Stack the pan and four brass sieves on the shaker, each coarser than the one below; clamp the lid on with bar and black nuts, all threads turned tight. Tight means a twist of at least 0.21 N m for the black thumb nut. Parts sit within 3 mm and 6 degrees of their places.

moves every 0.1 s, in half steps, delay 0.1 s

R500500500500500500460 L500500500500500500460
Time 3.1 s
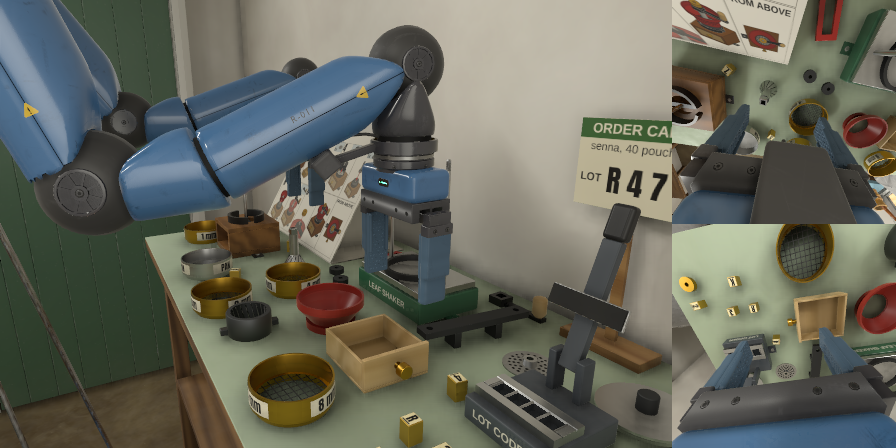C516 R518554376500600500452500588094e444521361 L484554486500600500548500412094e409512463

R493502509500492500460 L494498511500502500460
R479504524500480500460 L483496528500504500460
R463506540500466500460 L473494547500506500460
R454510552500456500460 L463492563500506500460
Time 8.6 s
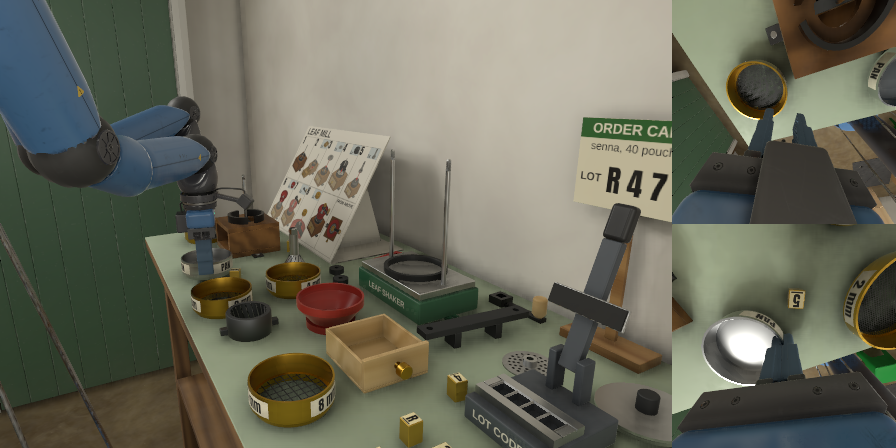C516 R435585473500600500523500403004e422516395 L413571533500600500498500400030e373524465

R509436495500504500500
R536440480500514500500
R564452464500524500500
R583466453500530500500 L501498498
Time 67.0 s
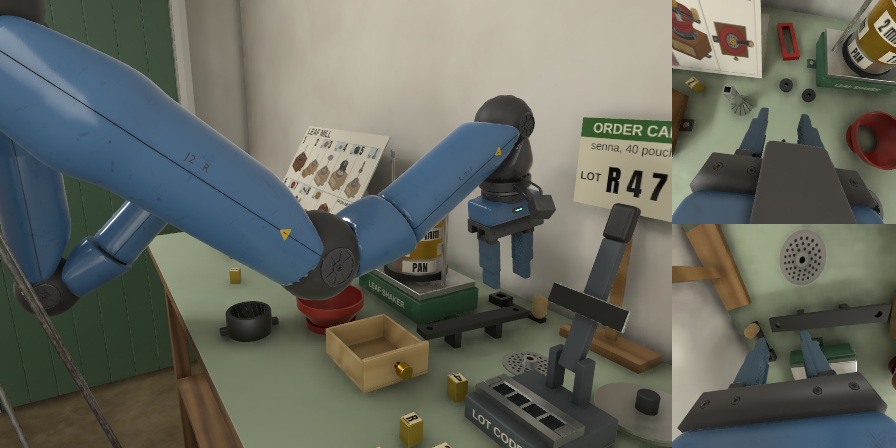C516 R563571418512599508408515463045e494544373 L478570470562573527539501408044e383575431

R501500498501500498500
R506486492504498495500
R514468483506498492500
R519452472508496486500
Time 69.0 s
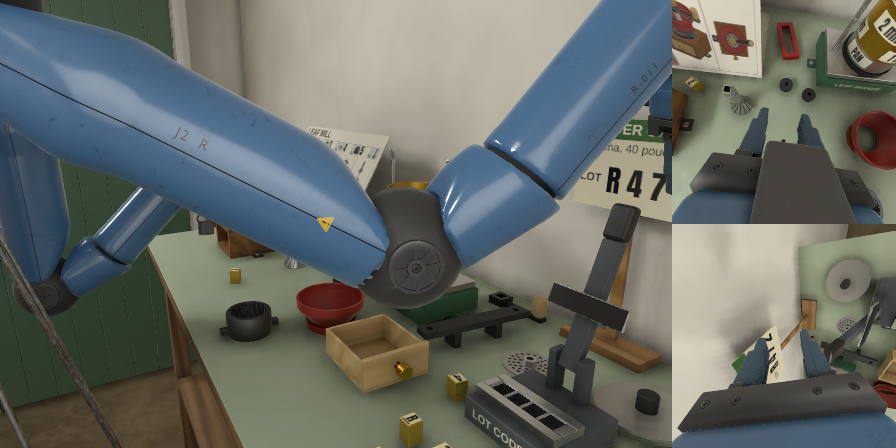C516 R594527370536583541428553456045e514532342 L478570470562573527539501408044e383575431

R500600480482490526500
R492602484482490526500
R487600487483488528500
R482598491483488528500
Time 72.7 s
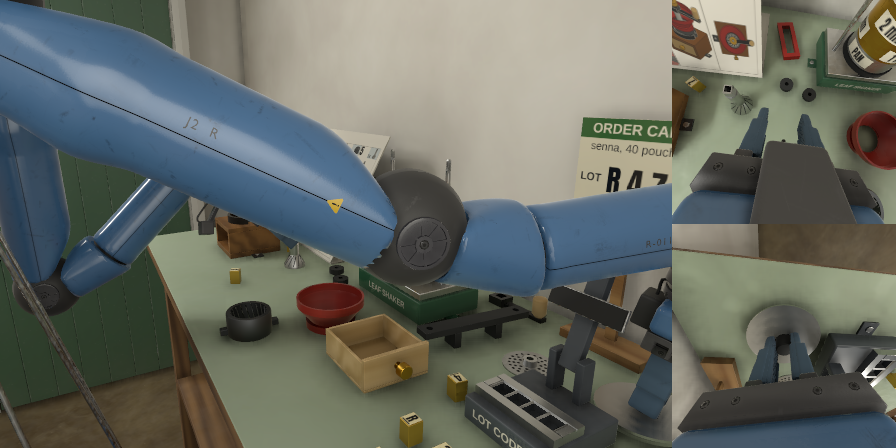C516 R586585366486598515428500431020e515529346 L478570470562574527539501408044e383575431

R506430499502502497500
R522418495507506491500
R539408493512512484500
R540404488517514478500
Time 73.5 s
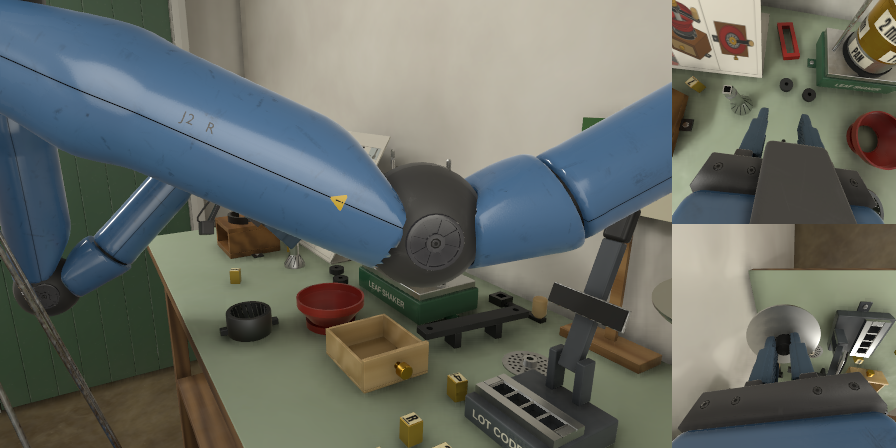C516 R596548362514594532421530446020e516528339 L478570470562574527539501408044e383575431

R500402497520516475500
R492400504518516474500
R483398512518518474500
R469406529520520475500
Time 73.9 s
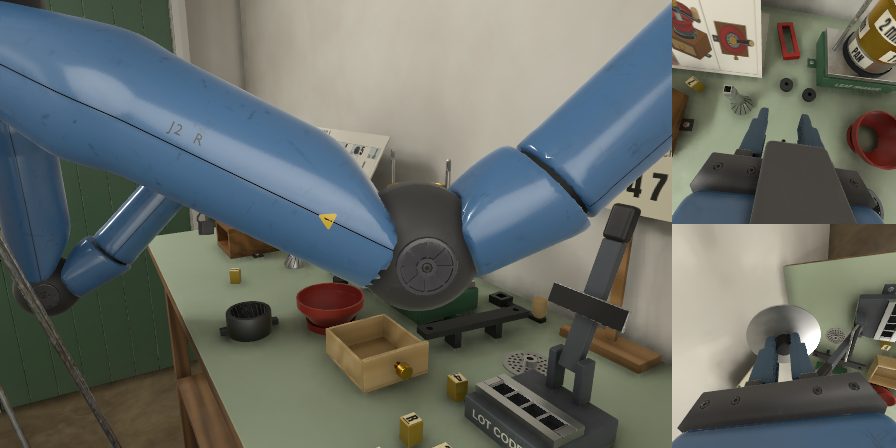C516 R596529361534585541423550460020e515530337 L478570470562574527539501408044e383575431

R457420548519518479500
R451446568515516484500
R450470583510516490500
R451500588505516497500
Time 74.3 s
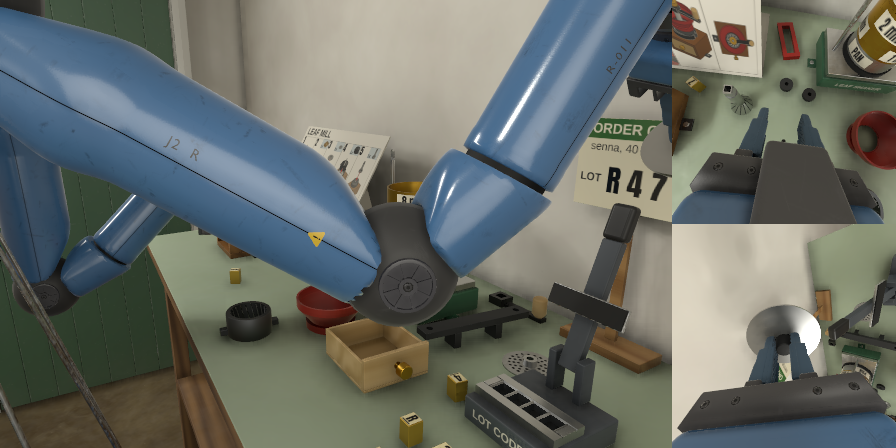C516 R586511373554571545428567481020e510537345 L478570470562573527539501408044e383575431

R450522586502514501500
R452548577499514507500
R458568566497514513500
R465584554494512518500
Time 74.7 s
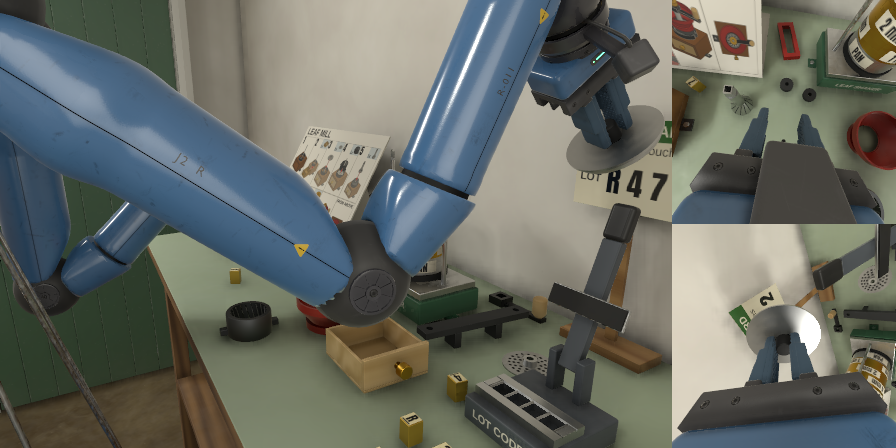C516 R575518391557572539425565490020e501545357 L478570471562574527539501408044e383575431

R470594545493512522500
R473598537491512524500
R475602531490512525500
R475602529491512528500
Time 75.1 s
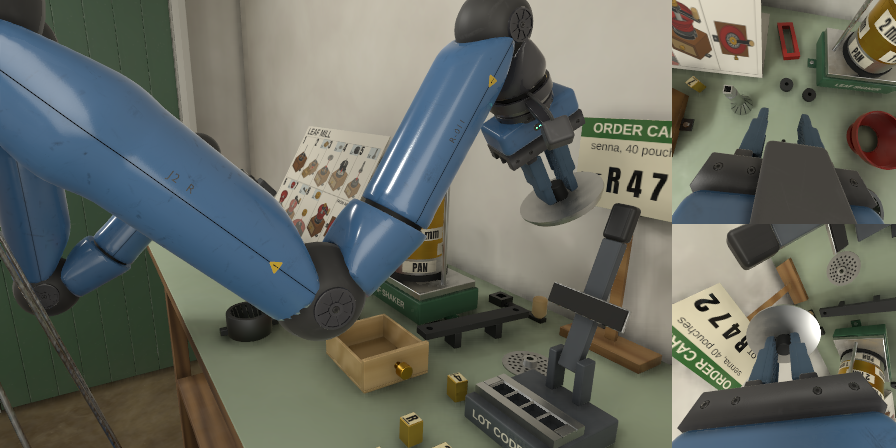C516 R569539401547583529414551494020e492551362 L478570470562574527539501408044e383575431

R475598526491514528500
R477588520491512524500
R482578516491510521500
R484560513494510518500
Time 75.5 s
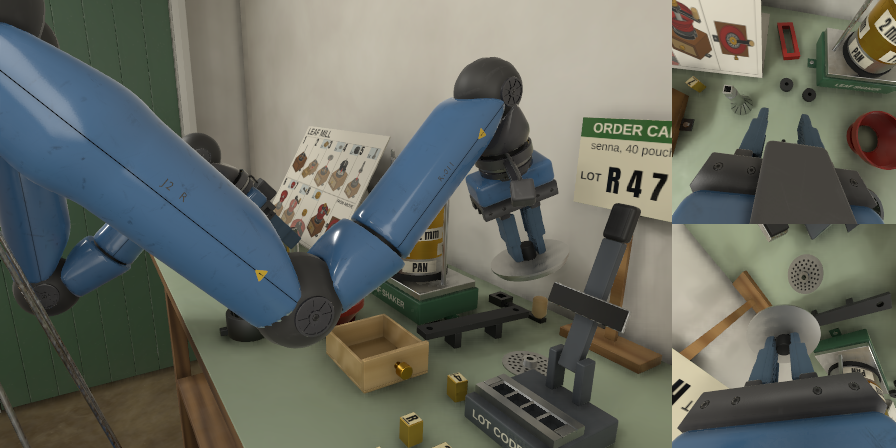C516 R564560406532593519406533499020e488553365 L478570470562574527539501408044e383575431

R488544509496508512500
R493522505
R498506503500500503500
hold
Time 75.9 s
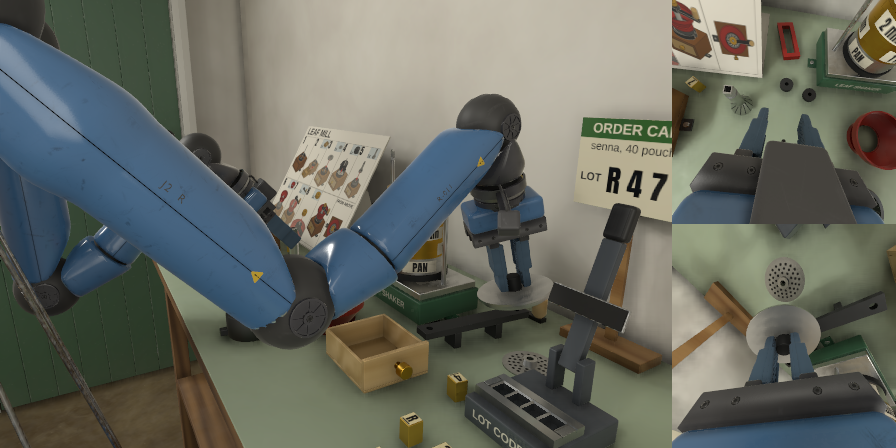C516 R562569408526595515403526503020e488554365 L478570470562574527539501408044e383575431

hold
hold
R498492499 L500494500
R498484499e500488500 L500486500e498486499
R500474500e498474499 L500476500e496474499
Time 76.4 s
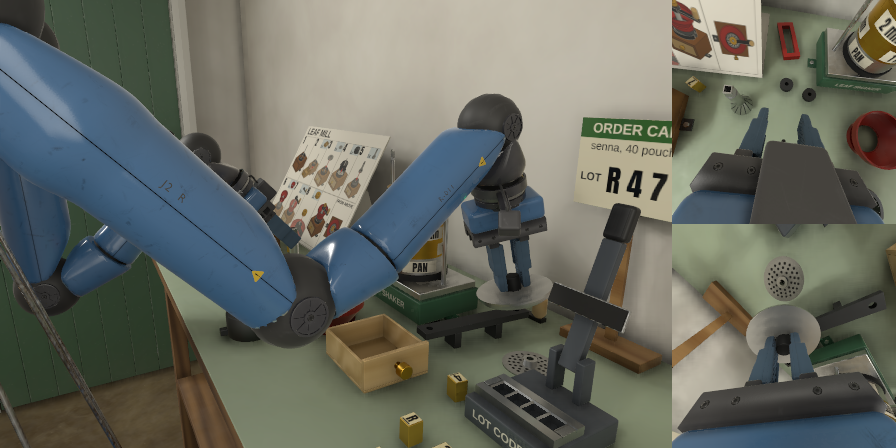C516 R562568408525596515403525503020e488553365 L478569470562573527539501408044e384574431

R500466500e498466499 L498468499e496464499
R498460499e500462500 L498460499e498462499
R498450499e502458501 L498450499e504460501
R500446500e503456502 L500446500e508460503
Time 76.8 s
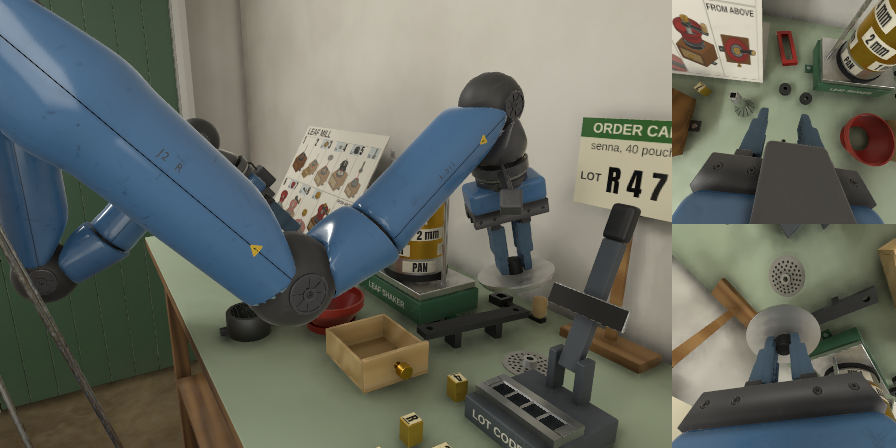C516 R562560408525596515403525503020e488544365 L478561470562573527539501408044e384566431

R500452500e502458501 L500452500e504460501
R500458500e500460500 L500458500e498460499
R500460500e500460500 L500460500e498458499
R500458500e500458500 L500460500e498458499
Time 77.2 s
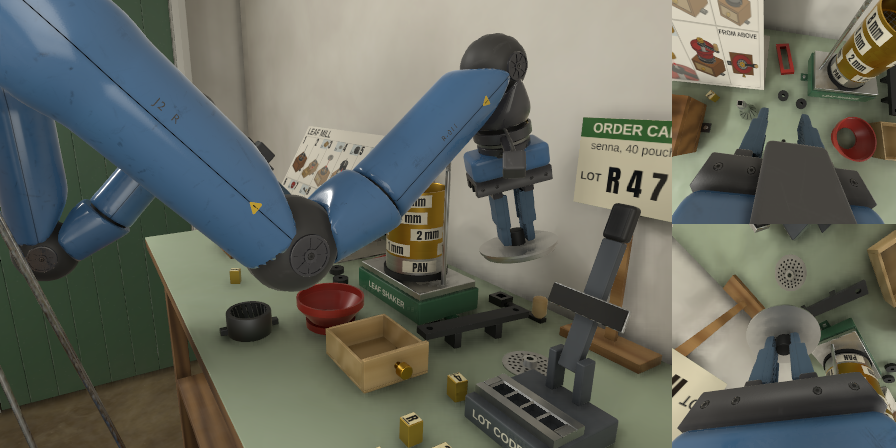C516 R562549408525596515403525503020e488535366 L478551470562573527539501408044e385557431

R500456500e500458500 L500458500e498458499
R500454500e500458500 L498456499e498458499
R500458500e499460502 L498458499e497458498
R500458500e499460502 L500458500e498458499
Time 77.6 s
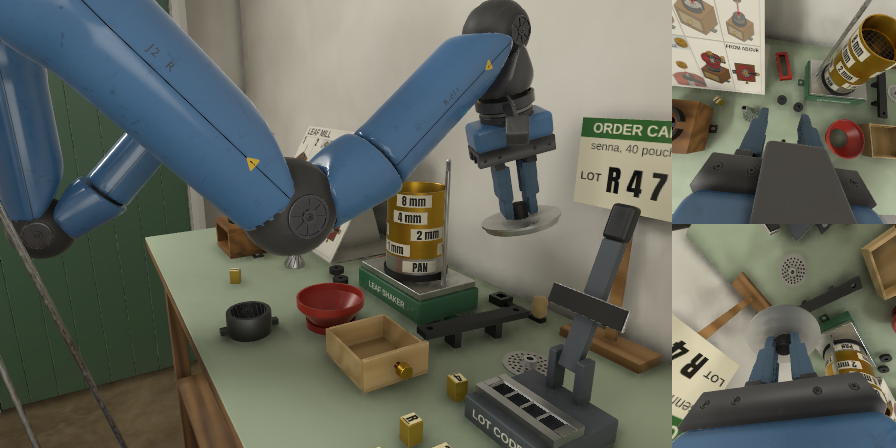C516 R562541408525596515403525503020e488528366 L478542470562573527539501408044e385550431

R498456499e499458502 L499458502e500458500
R498458499e497460500 L499460502e497458498
R500456500e500458500 L500456500e498458499
R500456500e500458500 L498456499e500458500
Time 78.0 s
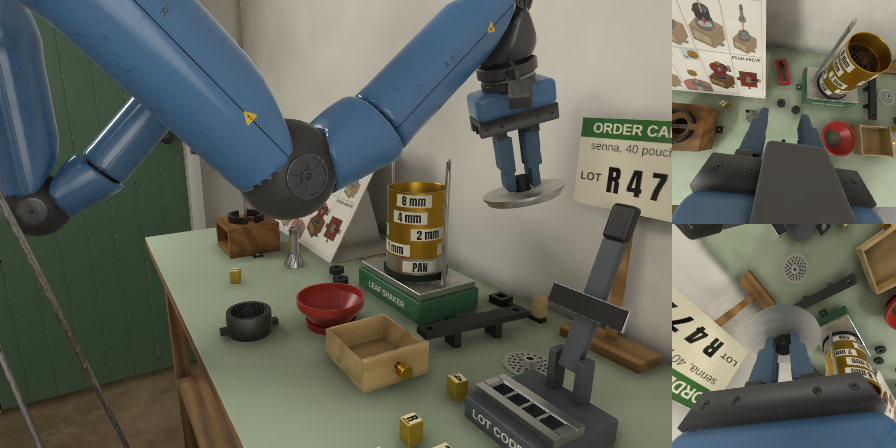C516 R562532408525596515403525503020e488518366 L478533471562573527539501408044e384541431

R500456500e499460502 L498458499e498460499
R500460500e499460502 L500460500e498460499
R499458502e499460502 L500458500e498460499
R497458500e497460500 L500458500e498458499
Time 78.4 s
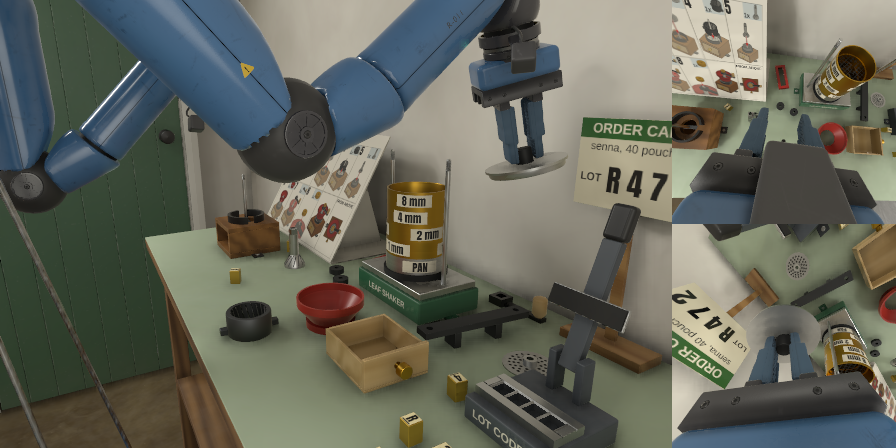C516 R562522408525596515403525503020e488507366 L478523470562573527539501408044e384529431

R498456499e498458499 L500458500e498458499
R500456500e500458500 L500458500e498458499
R500460500e498460499 L498460499e496458499
R500468500e496464499 L498468499e491458495
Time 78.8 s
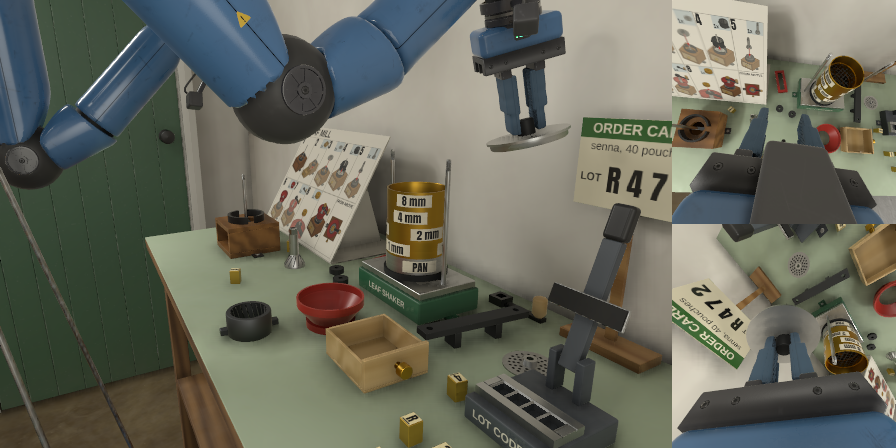C516 R562513408525596515403525503020e488500366 L478515470562573527539501408044e384522431

R498478499e494472498 L500478500e491468495
R498488499 L500488500
hold
hold
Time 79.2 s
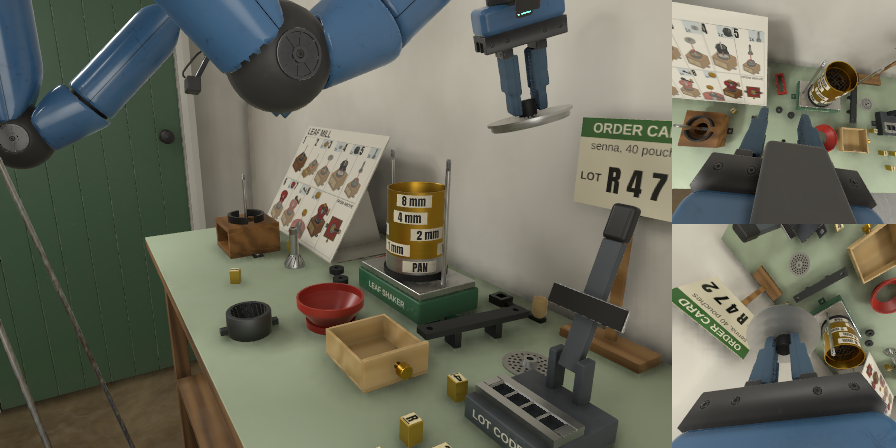C516 R562509408525596515403525503020e488494365 L478510470562574527539501408044e383515431

hold
hold
hold
R489498514502508501500
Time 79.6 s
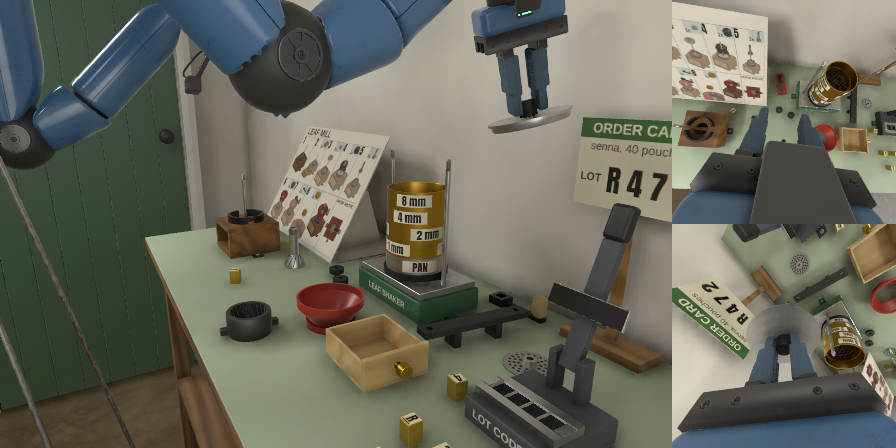C516 R562509408525596515403525503020e488494365 L478510470562574527539501408044e383516431

R480500532503514502500
R471504546503518505500
R463504557504522508500
R457504568505528509500
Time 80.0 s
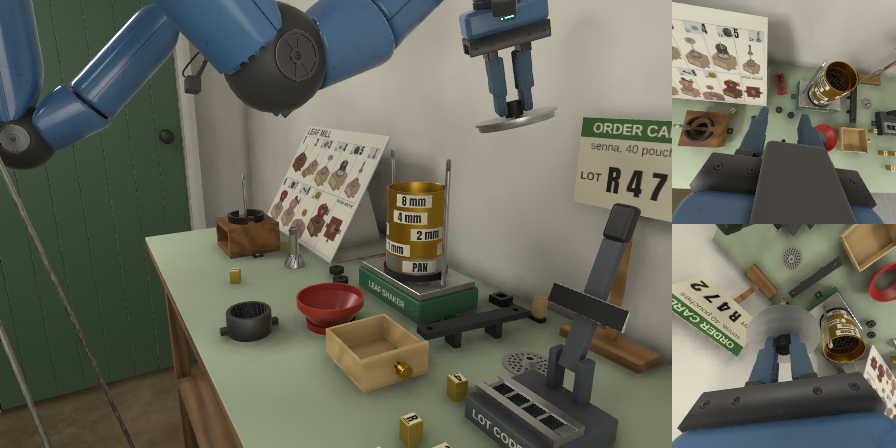C516 R558509414525596515403523512020e486494368 L478510470562573527539501408044e383515431

R452506577507532511500
R448506582509534512500
R446508582510536510500
R446514582507536511500
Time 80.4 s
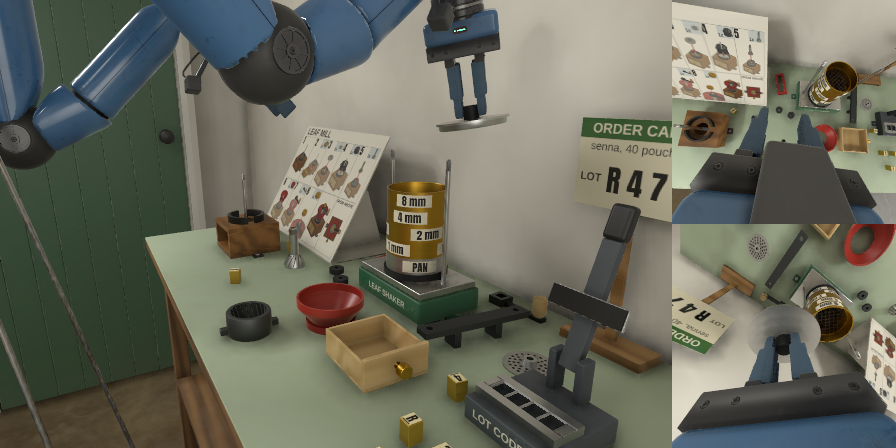C516 R547511433520597514409513538020e482491378 L478510470562574527539501408044e383515431

R450520580507536511500
R458536566508534509500
R466552547508530509500
R479558524505522507500
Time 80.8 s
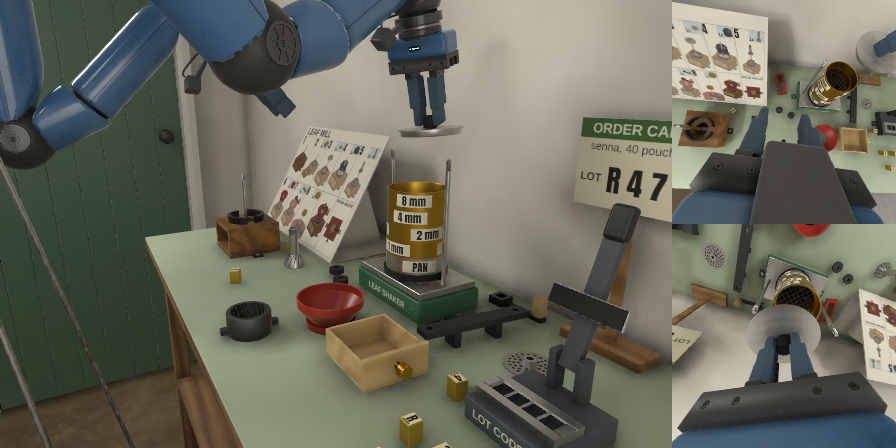C516 R536518448516598514421504562020e477490384 L478510471562573527539501408044e383516431

R491556505503514505500
R500544497502510504500
R500530497
R498514499502502501500
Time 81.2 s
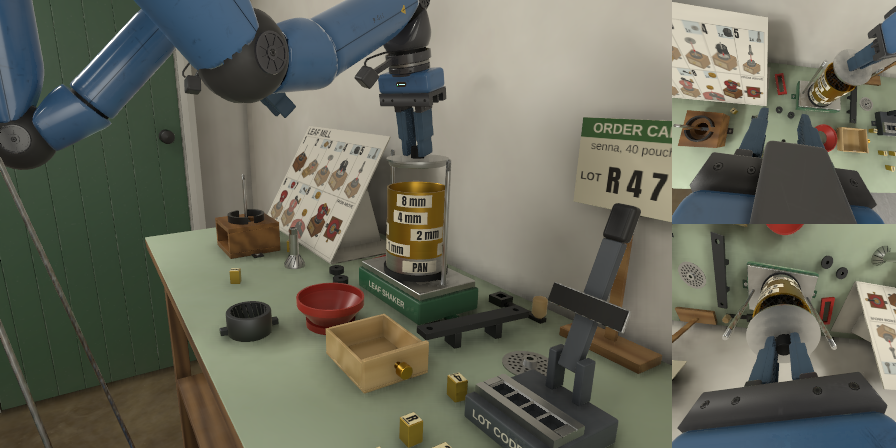C516 R535529450514598514428500570020e476492383 L478510470562573527539501408044e383515431

hold
R500498500
hold
hold
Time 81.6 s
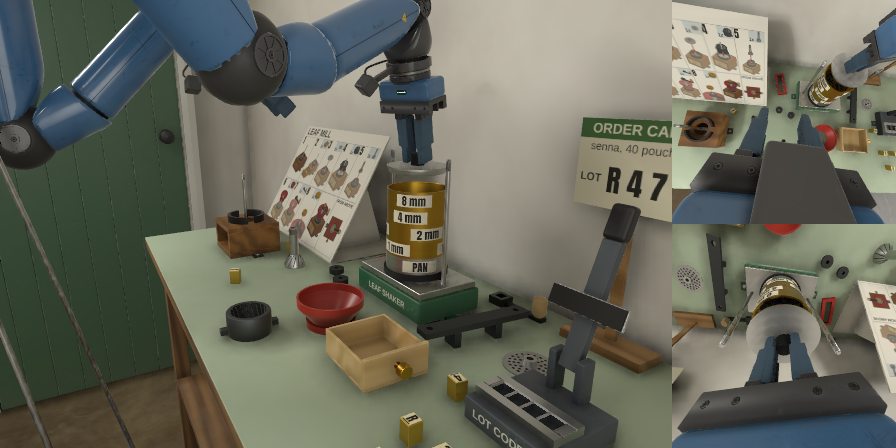C516 R534530450514598515429499570020e476492382 L478510470562573527539501408044e383515431

hold
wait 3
R500512500
R503524500
R501530498
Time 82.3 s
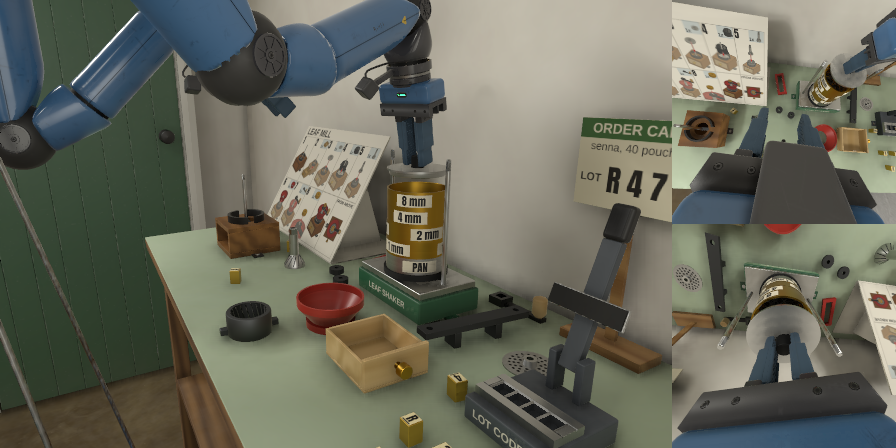C516 R535533450514598515429500570020e476493382 L478510470562573527539501408044e383516431

R501532498
R498528499
R500518500
hold
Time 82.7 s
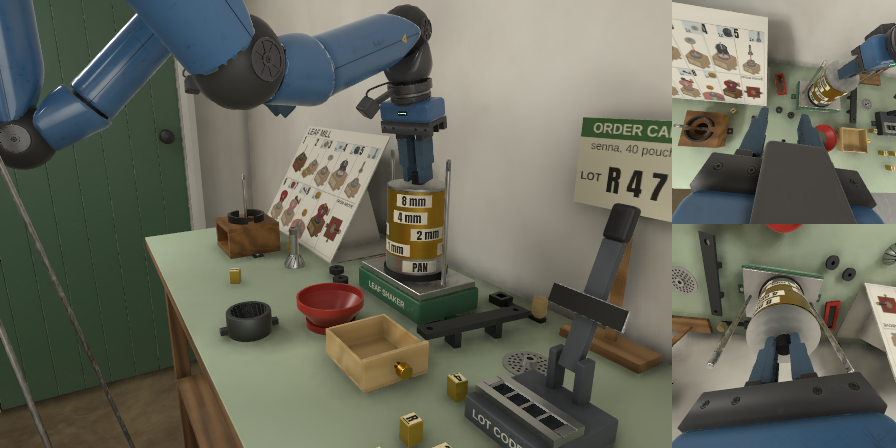C516 R535539450514598515429499570020e475493381 L478510470562574527539501408044e383516431

hold
R500502500
hold
R500500500
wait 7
R500498500500500500518
R500500500
hold
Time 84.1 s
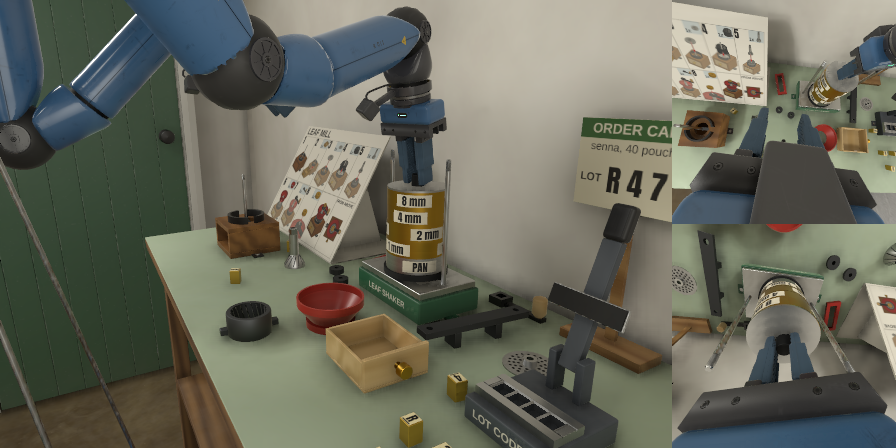C516 R535539450514598515429500570020e475494381 L478510470562573527539501408044e383516431

hold
hold
hold
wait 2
R500484500
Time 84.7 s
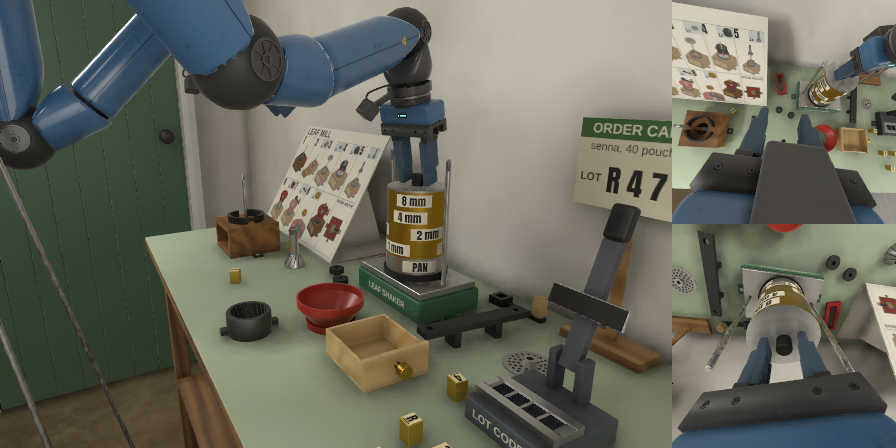C516 R535539450514598515429500570038e475494381 L478510470562573527539501408044e383515431

R497470498
R490458487499502502500
R479458471498506503500
R471478444498510506500
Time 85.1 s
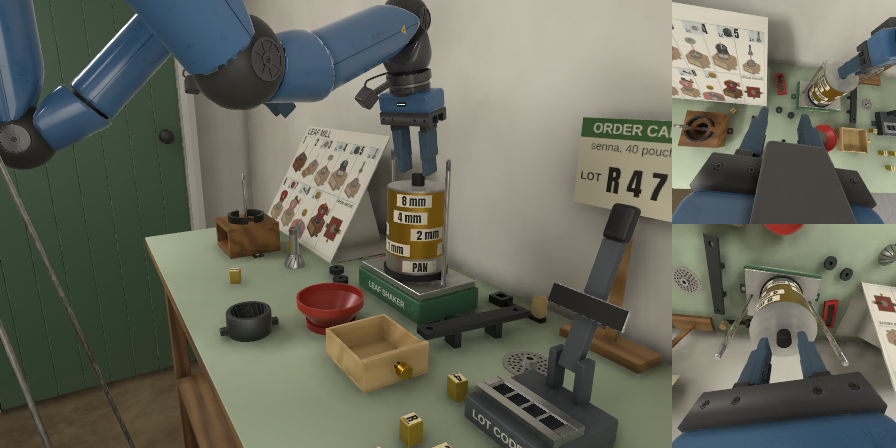C516 R533532448514598514429499571038e474494380 L478510470562574527539501408044e383515431

R466506420498514509500
R478530409497516510500
R495548407495518509500
R512566420494520508500
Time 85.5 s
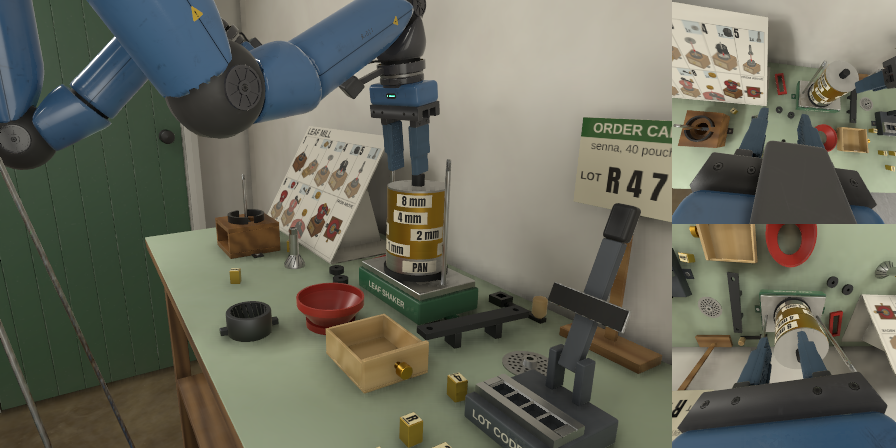C516 R528534431509599511438497578038e469503369 L478510470562573527539501408044e383515431

R522578436494520508500
R530586450494518508500
R532590456493518505500
R533588462493518505500
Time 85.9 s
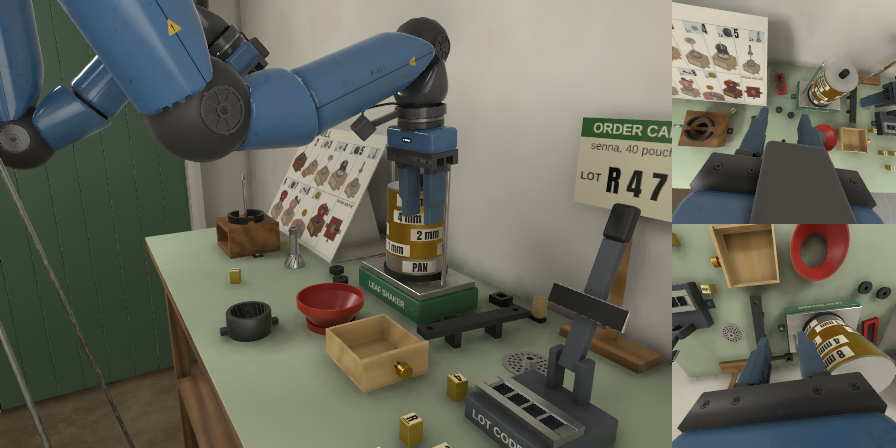C516 R533552417504600506450497586038e470505363 L478510470562573527539501408044e383515431

R531584464495518503500
R529572469495514503500
R524562473496512502500
R519546482499510502500
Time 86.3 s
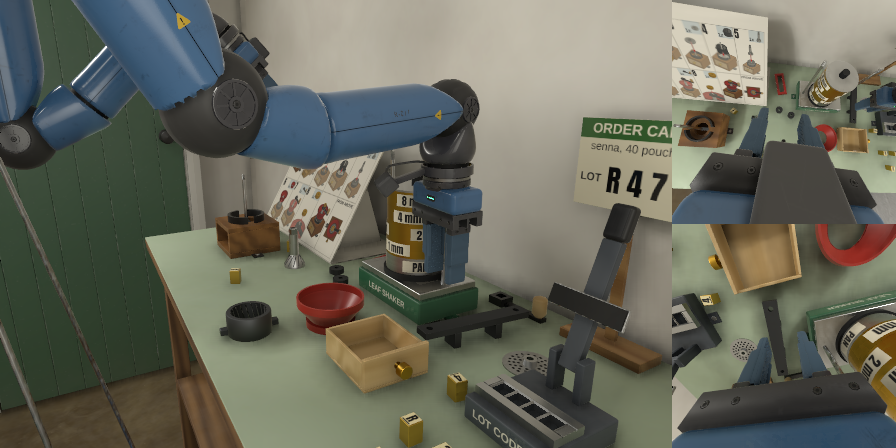C516 R540570410501600501460499592038e475502363 L478510470562573527539501408044e383515431

R511532486499506502500
R506516492
R501504498500502500500
hold
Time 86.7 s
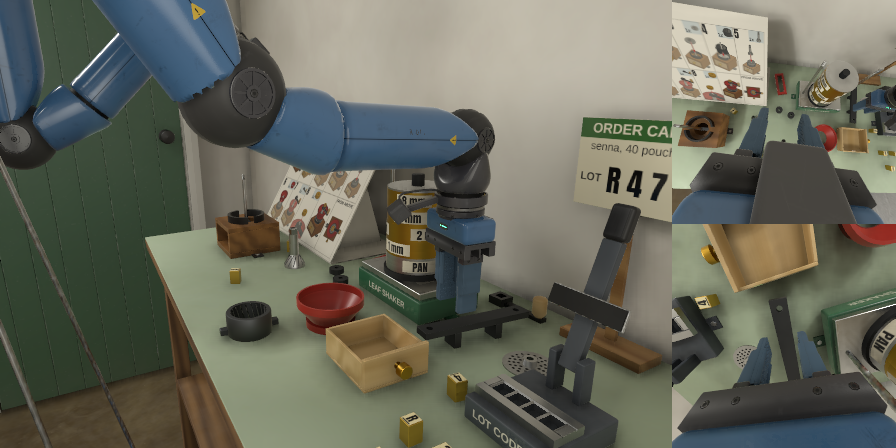C516 R542576408500600500464500593038e477501364 L478510470562574527539501408044e383515431

hold
hold
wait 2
R498514499
R497530500500498500500
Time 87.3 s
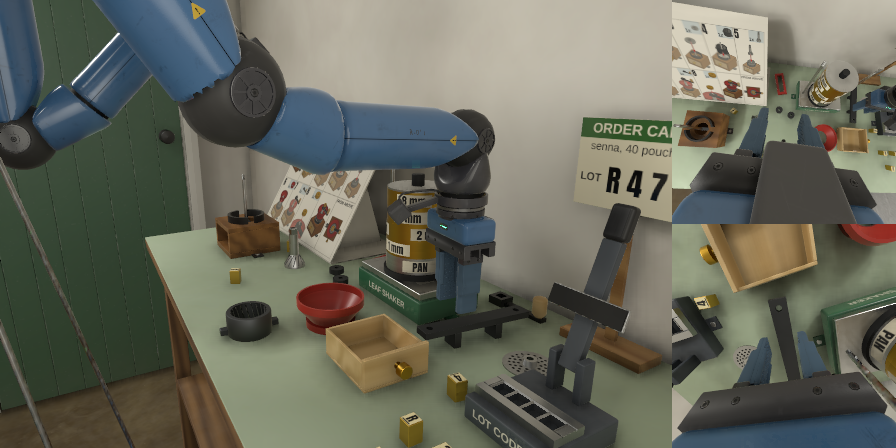C516 R542576408500600501465500594038e477501364 L478510470562573527539501408044e383515431

R497538500
R499538502
R500532500
R500522500
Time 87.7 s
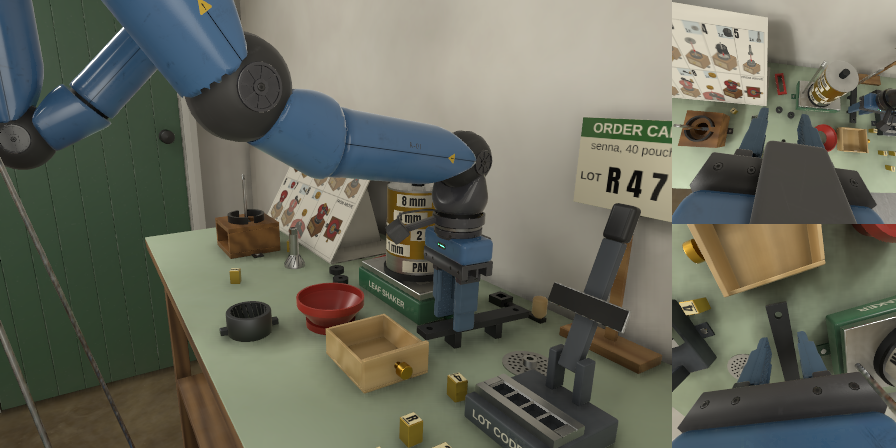C516 R542584408500600500464500593038e479499365 L478510470562573527539501408044e383515431

R500512500
hold
hold
R498500499500500500462
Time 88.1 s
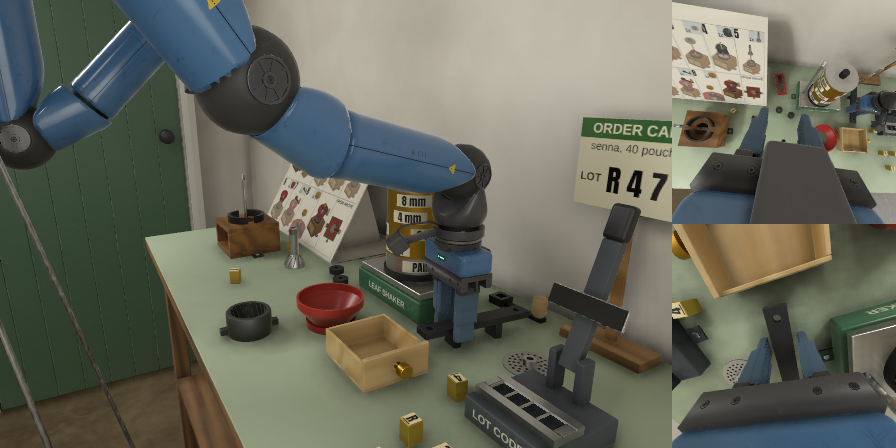C516 R542587408500600500464500593038e480499366 L478510470562573527539501408044e383515431

R498500499
hold
hold
hold
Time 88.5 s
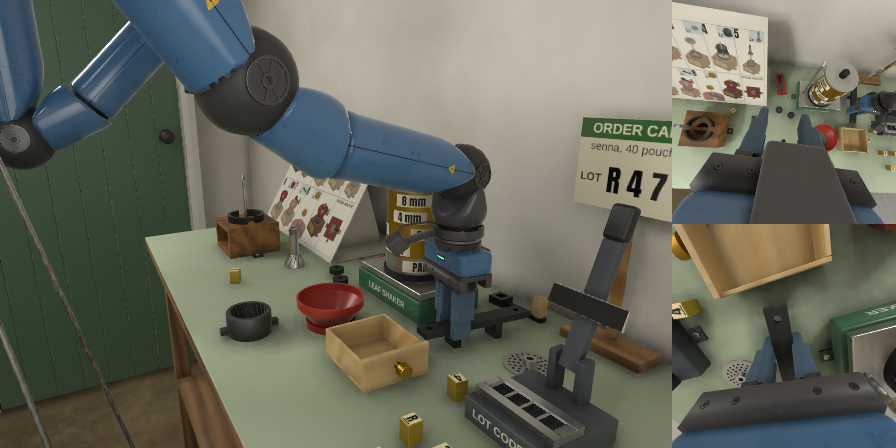C516 R542587408500600500464500593026e480499366 L478510470562573527539501408044e383515431

hold
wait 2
R500484500
R500466500
R502448501
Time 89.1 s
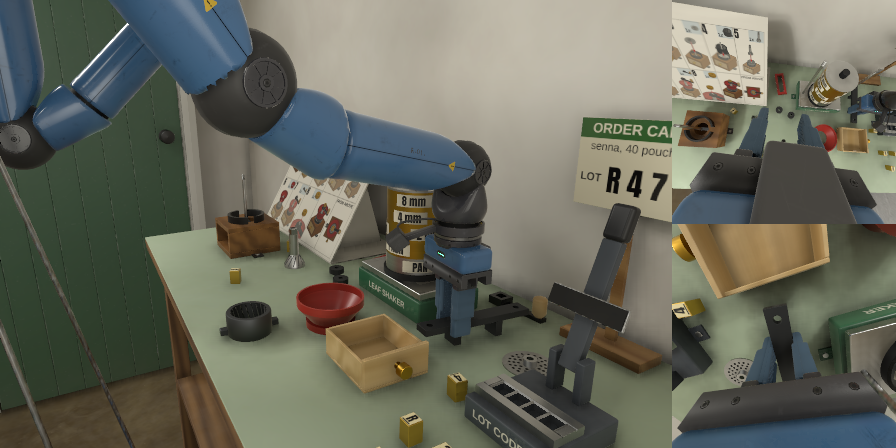C516 R542583408500600500464500593025e478500365 L478510470562574527539501408044e383516431

R499434502498504499500
R502418507500514497500
R504406511501524496500
R508400516501530496500
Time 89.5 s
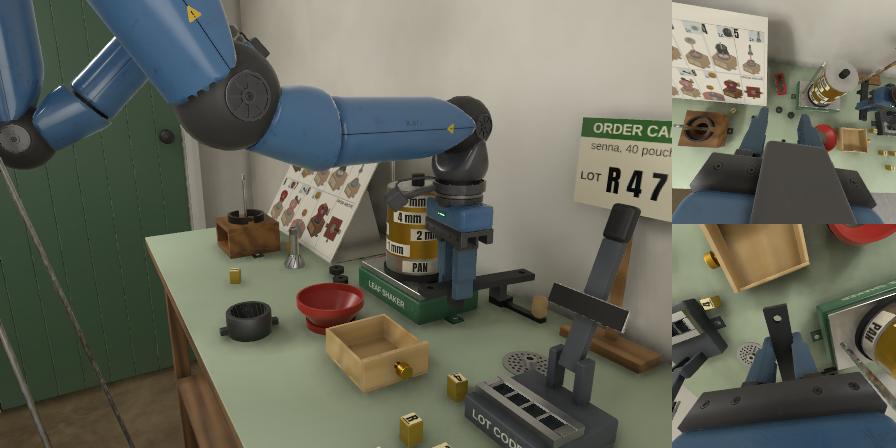C516 R542566409503600501474500596025e475502363 L478510470562573527539501408044e383515431

R508400519499536494500
R511398521501540493500
R511398524502542494500
R513400526504542495500
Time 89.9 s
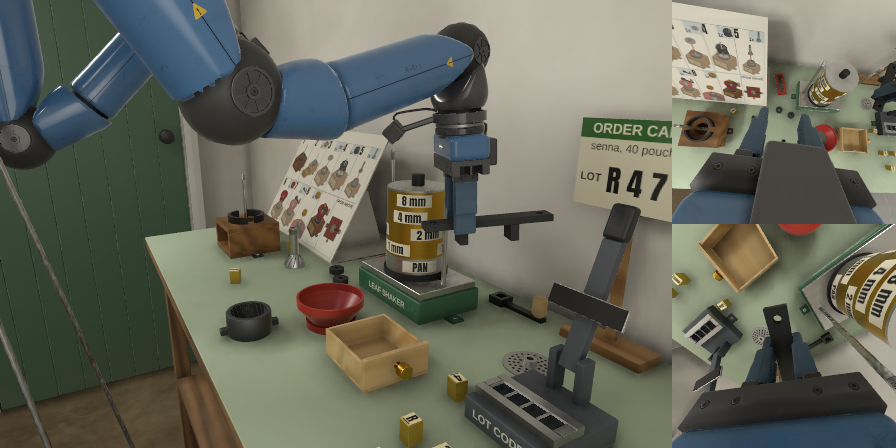C516 R544544414507600500503500600025e477500367 L478510470562573527539501408044e383515431

R515402530505544494500
R516408538505546494500
R516414548505548497500
R510430564504550498500
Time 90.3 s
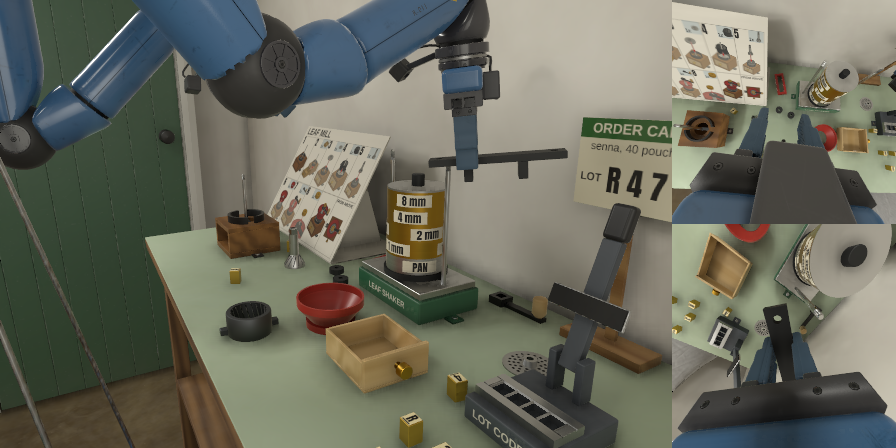C516 R548523422511599500537495593025e483493374 L478510470562573527539501408044e383515431

R504448579504552501500
R491470592503550502500
R480488596502548507500
R471504595504544508500
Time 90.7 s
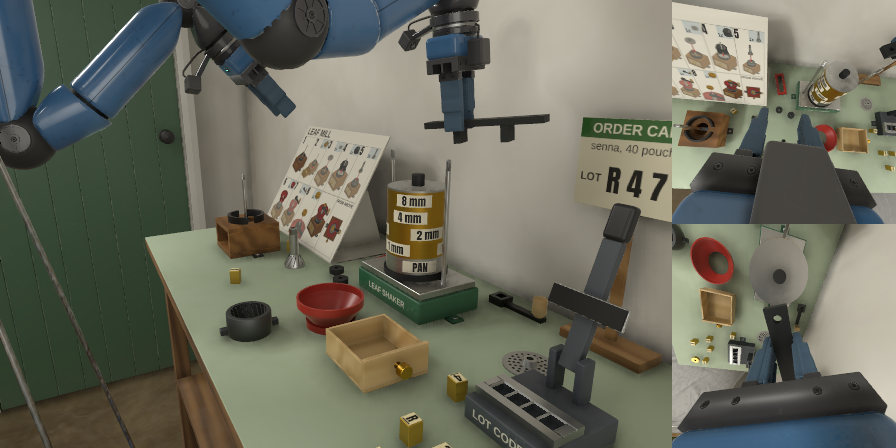C516 R546516441508600498569496572025e487480388 L478510470562574527539501408044e383516431

R468512586504540508500
R467516571504534508500
R473512557503528505500
R479510542503520505500
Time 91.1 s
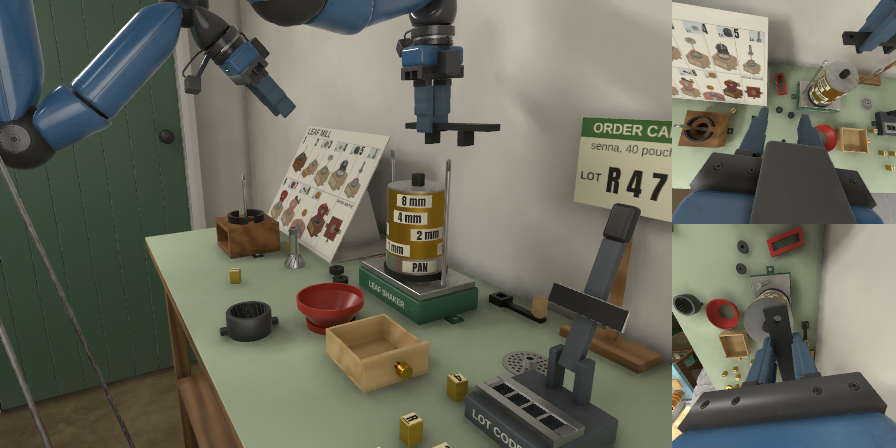C516 R539519458502600499586499551025e487469397 L478510470562573527539501408044e383515431

R485506529502512504500
R492504514502506501500
hold
hold
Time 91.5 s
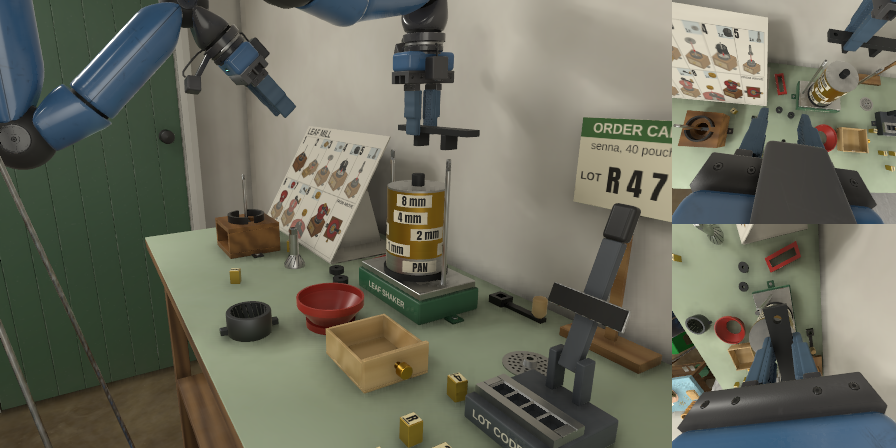C516 R537520462500600500589500546025e487466399 L478510470562574527539501408044e383516431

hold
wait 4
R500498500
hold
hold
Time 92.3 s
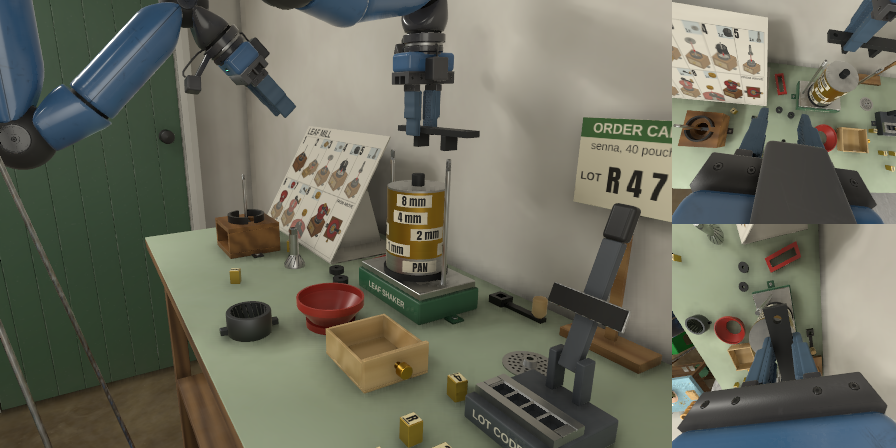C516 R538520461500600500589500546025e487466399 L478510470562573527539501408044e383515431

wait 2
R488504493500502500500
R476512489
R470520486
R473522486
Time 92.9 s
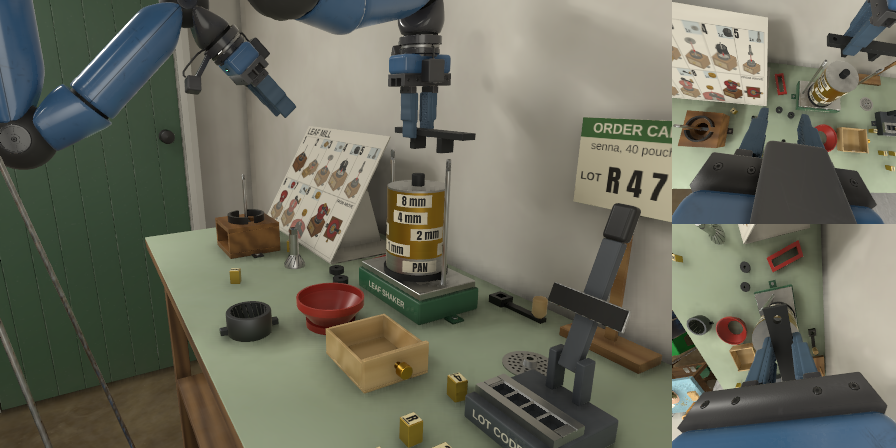C516 R534522460500600500589500546025e484473397 L478510470562574527539501408044e383516431

R480524490
R488520496
R494512498
hold
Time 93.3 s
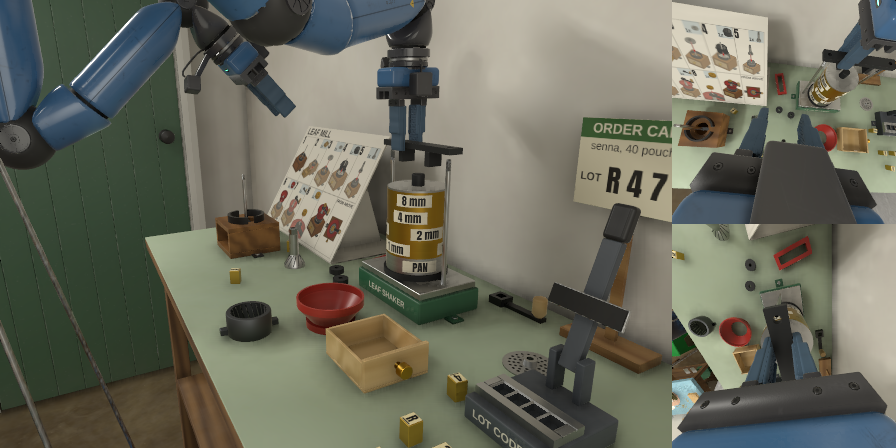C516 R530527458500600500589500546025e482477395 L478510470562573527539501408044e383515431

hold
hold
R500500500
R500504500
R500506500
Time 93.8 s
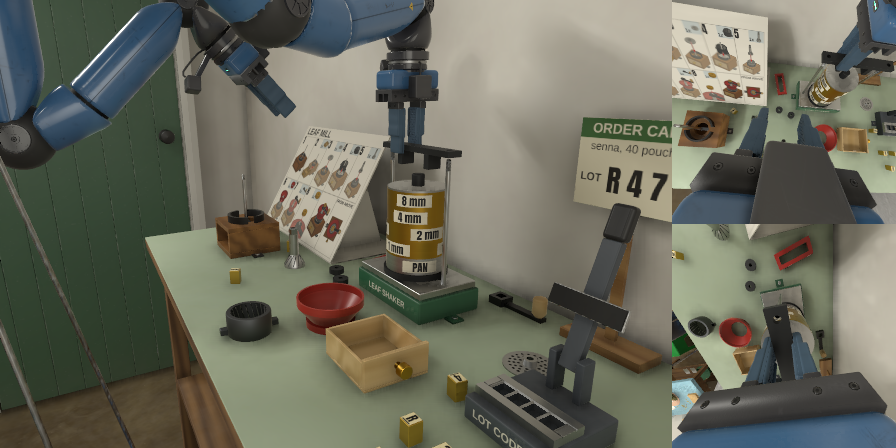C516 R530528458500600500589500546025e482477395 L478510470562573527539501408044e383515431

R498508499
R498510499
R500508500
R500508500
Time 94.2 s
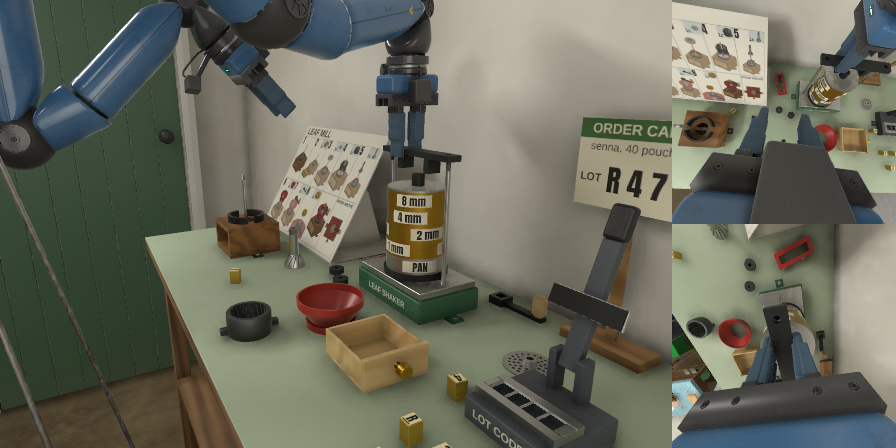C516 R530530458500600500589500546025e482477395 L478510470562574527539501408044e383515431

R500508500
R498508499
R498508499
R500510500
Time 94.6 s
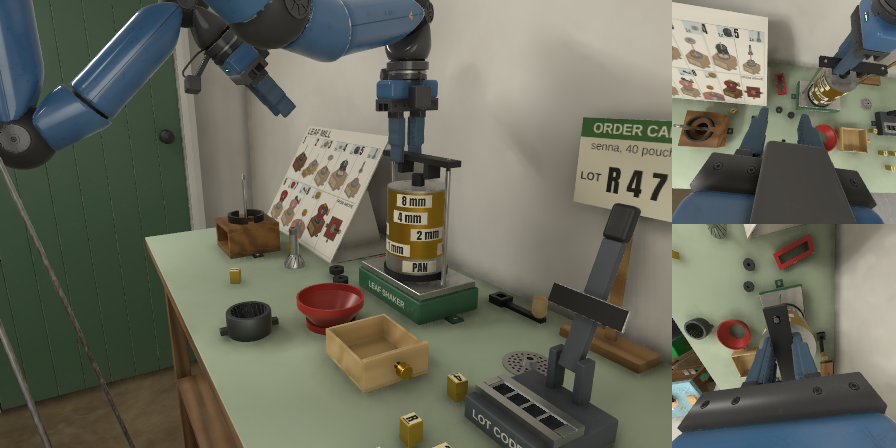C516 R530532458500600500589500546025e482477395 L478510470562573527539501408044e383515431

R500510500
R500508500
R500508500
R500510497
